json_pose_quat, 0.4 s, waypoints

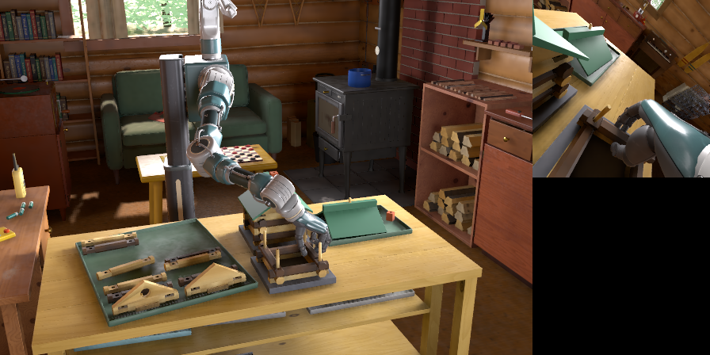R 287 -706 58, -1 1 -100, 99 17 -1, 22, tips 15 28 124, 24 65 126, 7 65 126, -10 43 56, -22 41 51. Base. Camera 10 -2161 810, 10 94 -34, 99 -11 -2
{"arm": {"position": [0.287, -0.706, 0.058], "rotation": [0.010, -0.645, -0.764, 0.000], "gripper": 0.022, "thumb": [0.015, 0.028, 0.124], "index": [0.024, 0.065, 0.126], "middle": [0.007, 0.065, 0.126], "ring": [-0.010, 0.043, 0.056], "little": [-0.022, 0.041, 0.051]}, "base": [0.000, 0.000, 0.000]}

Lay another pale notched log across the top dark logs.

{"arm": {"position": [0.286, -0.707, 0.067], "gripper": 0.029, "thumb": [0.015, 0.025, 0.124], "index": [0.024, 0.068, 0.126], "middle": [0.007, 0.069, 0.126], "ring": [-0.010, 0.042, 0.058], "little": [-0.021, 0.039, 0.054]}}
